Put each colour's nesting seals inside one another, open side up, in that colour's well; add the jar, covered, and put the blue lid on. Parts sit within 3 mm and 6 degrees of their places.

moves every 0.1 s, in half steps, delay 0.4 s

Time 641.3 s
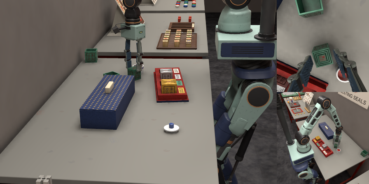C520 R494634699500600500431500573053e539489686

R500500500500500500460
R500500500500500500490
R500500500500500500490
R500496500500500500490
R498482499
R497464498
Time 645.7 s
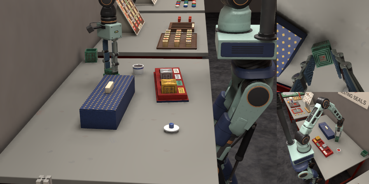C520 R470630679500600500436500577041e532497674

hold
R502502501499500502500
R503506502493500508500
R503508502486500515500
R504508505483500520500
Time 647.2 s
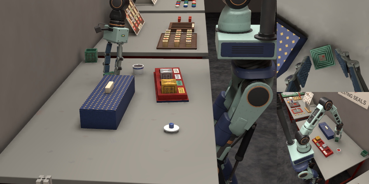C520 R471633679485598488436500577055e534494685

R499498502500500500490
R496486511
R492472525500504500500
R482464550499512502500
R479460571499516502500
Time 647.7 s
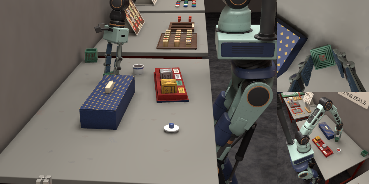C520 R471633679485598488436500577049e534494685

R472466590499520502500
R469470596499520502500
R470474598502520501500e490512524
R468474597502522501500e489514522
R468474597501522503500e489516526
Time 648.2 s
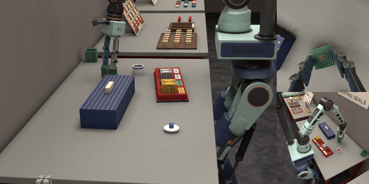C520 R467627692485598489443500582049e536492689

R470474598501522503500e489518531
R470472598502522501500
R469472596502522501500
R469474596501520503500
R471474597501520503500
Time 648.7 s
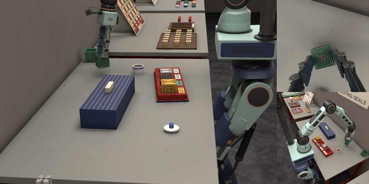C520 R457622721483598492463501593049e533497699

R471472599501522503500
R470472598501522503500
R469472600502522501500
R469474596502522501500
R471480585502520504500
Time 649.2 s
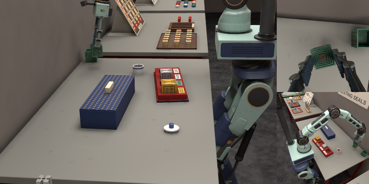C520 R449616747482598496482501598049e528505709

R475488574502516504500
R484500546502510504500
R492508525
R496504507501502503500
R499496502
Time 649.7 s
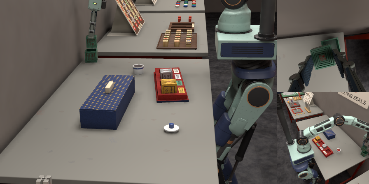C520 R442613771482598499500501600049e523521721

hold
hold
hold
hold
hold
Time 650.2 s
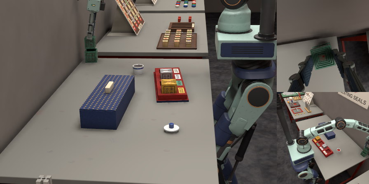C520 R440616774481598500503500600049e522525723

R503490499
hold
hold
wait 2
R504496498500496500500
R504502498500494500500
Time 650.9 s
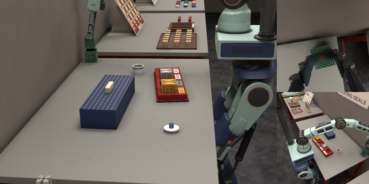C520 R440616774481598500503500600049e522524723

R504504498
R503504499
R501502498
R501502498
R501502498
R503502499
hold
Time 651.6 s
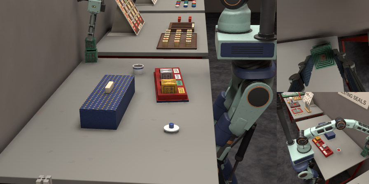C520 R441618774481598500500500600049e522525723

hold
hold
R502498501
R502506501
R501518498
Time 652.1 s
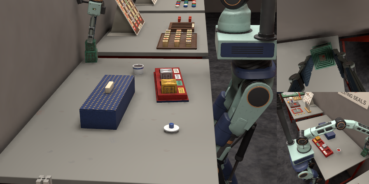C520 R441621774481598500500500600049e522526723

R501524498
R503526499
R502522501
R503512499
R500508500500500500520
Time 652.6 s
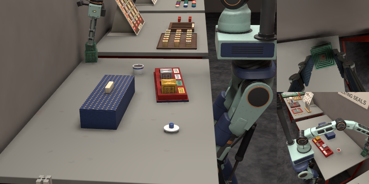C520 R441625774481598500500500600049e521528724

hold
hold
hold
R501508498500500500500
R501520498
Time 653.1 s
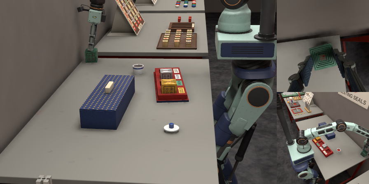C520 R440629774481598500500500600060e521531724

R501532498
R501526498
R500510500
R500500500
hold
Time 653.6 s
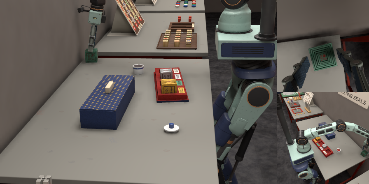C520 R441633774481598500500500600069e520532725

R500500500500500500460
R500500500500500500460
R500500500500500500460
R500500500500500500460
R500500500500500500490
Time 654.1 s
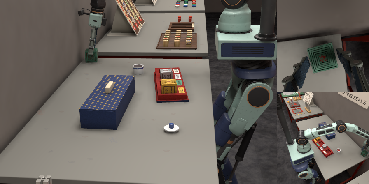C520 R441635774481598500500500600069e520533725

R500500500500500500490
R500496500500500500490
R500480500
R500464500
R499460502
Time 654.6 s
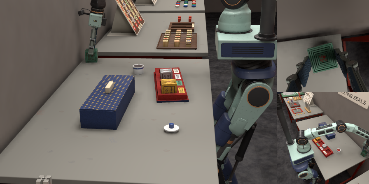C520 R441635774481598500500500600057e520533725

R497468501
R502476501
hold
hold
hold
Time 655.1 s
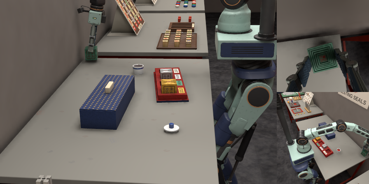C520 R441631774482598500500500600057e520531724

hold
R501486498 B498502500
B491508500
B481516500
B472523500
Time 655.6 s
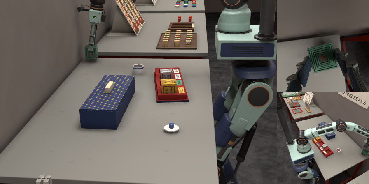C520 R441630774482598500500500600057e521530724

B467528500
B465531500
B466530500
B470526499
B477519499
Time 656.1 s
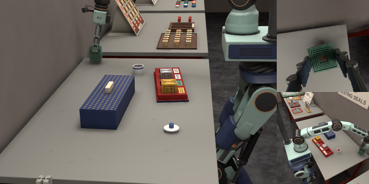C520 R450630763482598500500500600057e530530714

B486512500
hold
hold
hold
hold
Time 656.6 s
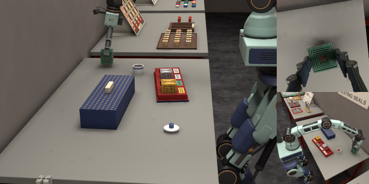C520 R463630749481598500500500600057e543530699

hold
hold
hold
R511474490
R518462478
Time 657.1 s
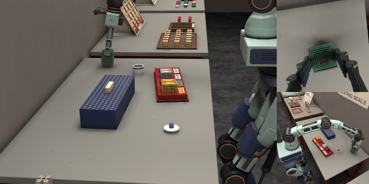C520 R463630749481598500500500600057e543530700

R534460455
R550468435
R561472420
R563470417
R563472417
R564472415
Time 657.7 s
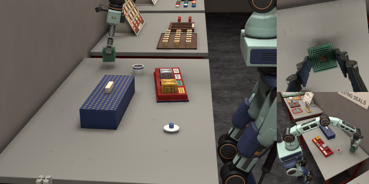C520 R466626745481598500500500600057e545521696

R564470415
R567472414
R565472418
R563474417
R563474417
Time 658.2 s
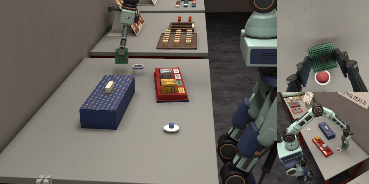C520 R485621720481598501501499600057e558496680

R564474415
R565474418
R563474417
R564476415
R564480415
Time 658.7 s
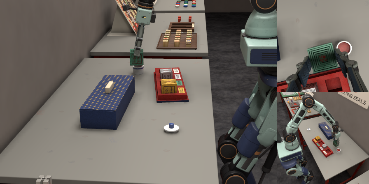C520 R502617697481598501501499600057e571482668

R566490416
R562502418
R550522435
R535536456
R519536476498500499500
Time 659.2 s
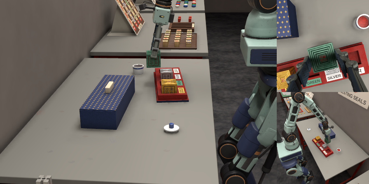C520 R517613677481598501501499600057e584475660

R507526492
R503510499
R502498501
hold
hold
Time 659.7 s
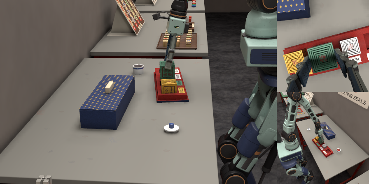C520 R529622661481598500501500600057e583476656

hold
hold
R501492503
hold
hold
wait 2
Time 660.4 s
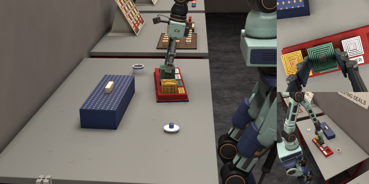C520 R529624662481598500501500600057e582476656

R502496501
R500500500
R500502500
R502502501
R502502501
R503502499
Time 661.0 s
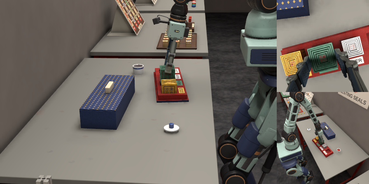C520 R529625662481598500501500600057e581477656

R503502499
R502502501
R502502501
R500502500
R503502499
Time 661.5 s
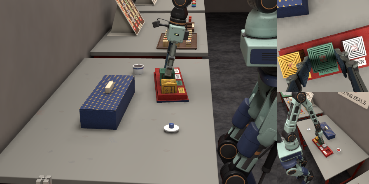C520 R529628662481598500501500600057e578478657

R502500501
R502502501
R502502501
R502502501
R502490501
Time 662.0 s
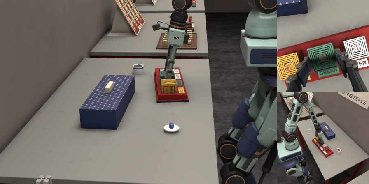C520 R529631662481598500501500600057e575480658

hold
hold
hold
hold
hold
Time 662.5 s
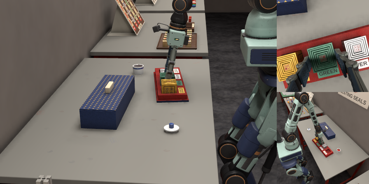C520 R529632662481598500501500600057e574481658

R500500500500500500510
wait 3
R503498499
R501482498
R501462494
R501446475500496500500
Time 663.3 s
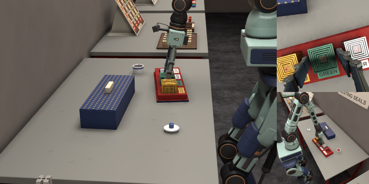C520 R528632662481598500501500600067e573481658

R500440453499492497465
R499450427500488496500
R498472408501484494500
R496494397501482494500
R497508396500482493500
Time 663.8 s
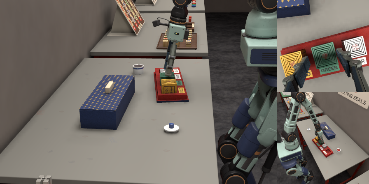C520 R529623658481598500499500600067e585476653

R498514394500482493500
R496516393499482495500
R498518394500482496500
R498520397501482494500
R497518396501482494500
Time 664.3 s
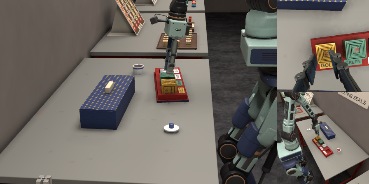C520 R528618636487599499486500599032e587476644

R497518396499482495500
R499518395499482495500
R498518397500482496500
R497518396502482497500
R496518400501484494500
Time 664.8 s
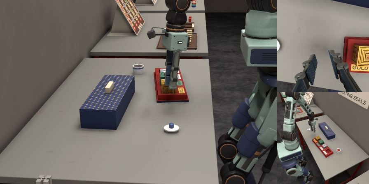C520 R526624605493600499467499595032e580485627

R497518410500486496500e488544449
R495518425499488497500
R498518448501490498500
R498518471500494500500
R500512488
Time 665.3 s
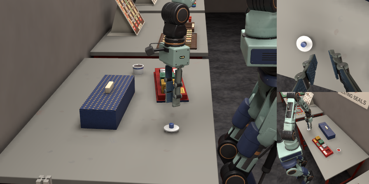C520 R526629577499600500453500588032e576496612

R499504497
hold
hold
R493510500
R487524502
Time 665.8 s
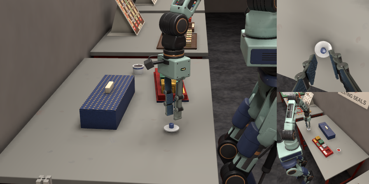C520 R525633567500600500447500585032e574501607

R490536501
R497538501
R501528498
R501514498
hold
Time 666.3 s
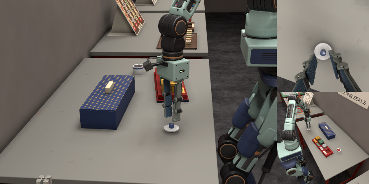C520 R524637567500600500448500585032e572504606

hold
R500500500500500500468
hold
hold
hold
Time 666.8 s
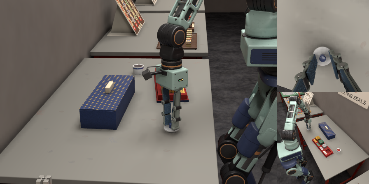C520 R524642567500600500448500585032e571507605

hold
hold
R500496500
R499480502
R499460506
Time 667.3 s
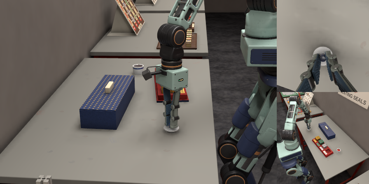C520 R524642567500600500448500585014e571507605

R498438520500502500500
R495426536501506498500
R489428561501510498500
R484442581501512498500
R483460595500514500500
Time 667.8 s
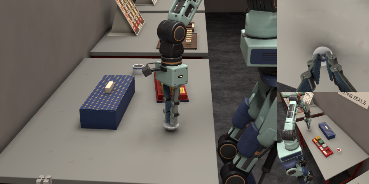C520 R523638568500600500448500585014e572504606

R483476604500514500500
R482490605501514498500
R481498607501516498500
R481502607503516499500
R481504607502516501500
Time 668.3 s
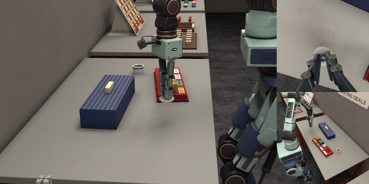C520 R520621588500600499457500590014e576489623

R481504607502516501500
R481504607500516500500e489494535
R482502608500516500500
R482502605500516500500
R481504607503516499500
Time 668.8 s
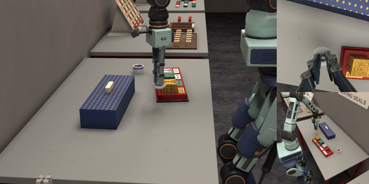C520 R515620617500600500470500596014e573485635

R480504609503516499500
R481504607502516501500
R482502608500516500500
R483502606500516500500
R482504605502516501500
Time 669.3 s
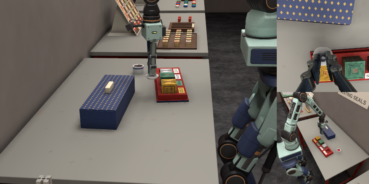C520 R511621646501600500485500599014e569485646

R482504605502516501500
R481502607502516501500
R482502608502516501500
R482502608502516501500
R482504605500514500500
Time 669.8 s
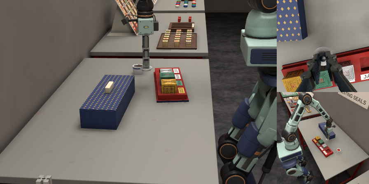C520 R506622675500600500500500600014e563488658

R482504605500514500500e475530543
R483504595502514501500
R486506578502512501500
R492510553502508501500
R495516532502506501500
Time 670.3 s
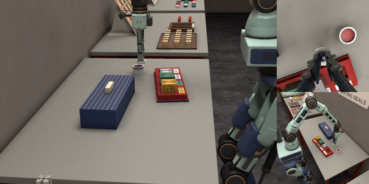C520 R501623701500600500513500599014e558493669

R497512512
R498506503
hold
hold
hold
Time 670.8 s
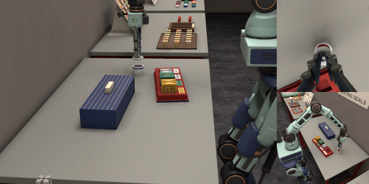C520 R498625719500600500523500597014e553500677

hold
hold
R501500498
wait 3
R500502500
R501506498
R502510497
R502510497
R501510498
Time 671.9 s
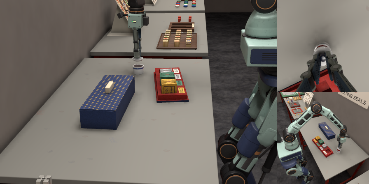C520 R498626719500600500523500597014e552500677

R501512498
R500512500
R500512500
R500512500
R500512500
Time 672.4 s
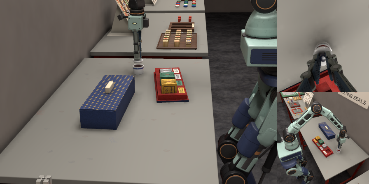C520 R499629719500600500523500597014e551501677

R500510500
R500510500
R500510500
R500512500
R500512500
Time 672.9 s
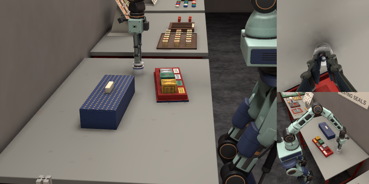C520 R499632719500600500523500597014e550503678

R500510500
R500512500
R500500500
hold
hold
